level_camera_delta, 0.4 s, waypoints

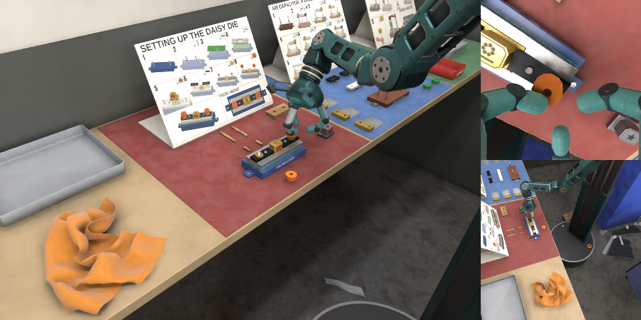R 185 590 944, -1 100 0, 68 1 74, 34, tips 0 -24 136, 23 13 136, -22 13 136. Base. Camera 656, 2 59 80, 100 -3 0

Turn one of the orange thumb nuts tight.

R480506514500493499504t500494505i500500500m500500500 B500500500
